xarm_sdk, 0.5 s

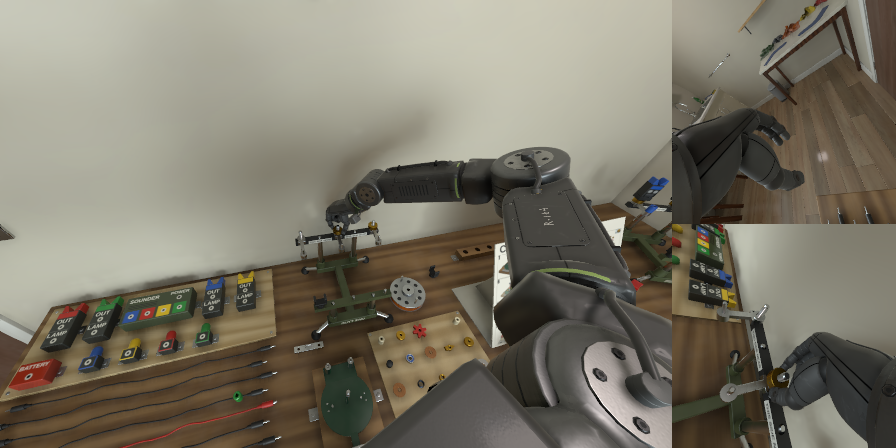R 581 -315 1021, -1 -2 -100, 89 45 -2, 12, tips 11 22 104, 13 56 105, 5 36 58, -8 33 52, -18 33 47. L 469 685 1109, -1 0 -100, 8 -100 0, 44, tips 12 -11 105, 20 -67 105, 6 -68 105, -8 -34 55, -18 -33 50. Base. Head -30 43. Camera 125 -41 1541, 63 -37 -68, -51 -86 0
right.set_servo_cartesian([581.0, -315.1, 1021.3, -178.9, 0.5, 116.6])
right.set_gripper_position(125)
right.move_thumb(11.3, 21.7, 104.0)
right.move_index(12.8, 55.7, 104.6)
right.move_middle(5.3, 36.4, 57.7)
right.move_ring(-8.0, 33.5, 52.3)
right.move_little(-17.8, 33.3, 46.8)
left.set_servo_cartesian([468.6, 685.4, 1109.1, -179.9, 0.5, 4.6])
left.set_gripper_position(466)
left.move_thumb(12.4, -10.8, 104.6)
left.move_index(20.3, -67.2, 105.1)
left.move_middle(5.7, -67.9, 104.9)
left.move_ring(-7.9, -33.7, 55.1)
left.move_little(-18.1, -33.2, 49.8)
base.move(0.0, 0.0, 0.0)
head.move(-30.4, 43.1)

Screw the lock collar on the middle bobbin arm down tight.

right.set_servo_cartesian([581.5, -313.6, 1022.5, -179.9, 0.0, 57.7])
right.set_gripper_position(0)
right.move_thumb(14.4, 38.6, 99.0)
right.move_index(15.3, 39.4, 99.0)
right.move_middle(5.3, 36.4, 54.7)
right.move_ring(-7.9, 33.4, 48.9)
right.move_little(-17.9, 34.6, 43.8)
left.set_servo_cartesian([469.2, 684.9, 1109.3, -179.9, 0.6, 4.6])
left.set_gripper_position(468)
left.move_thumb(12.5, -10.9, 104.6)
left.move_index(20.3, -67.4, 105.1)
left.move_middle(5.7, -68.0, 104.8)
left.move_ring(-7.9, -33.7, 54.6)
left.move_little(-18.0, -33.3, 49.8)
head.move(-30.3, 43.1)
